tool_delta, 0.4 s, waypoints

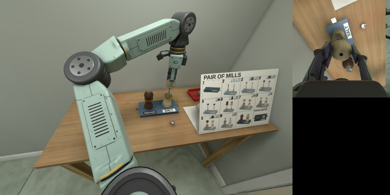R 130 279 440, 0 100 -1, -21 -2 -98, 51. Base. Head -9 41. Camera 1339, 0 66 75, 100 0 0

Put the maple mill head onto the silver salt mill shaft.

R501490516502500501489 B500500500 E500500
